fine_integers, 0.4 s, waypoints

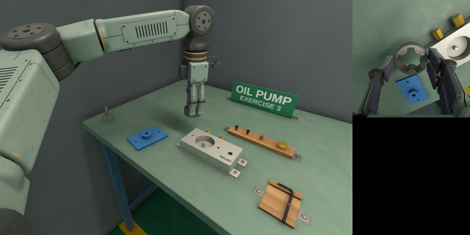R 741 -167 105, 1 0 -100, -93 -37 -1, 57. Camera 221 -183 373, 85 12 -52, 13 -99 -1
74147,-16739,10528,-25881,17618,-131,5659

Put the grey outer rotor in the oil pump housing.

65995,-20515,10381,-25954,17650,-32,4739
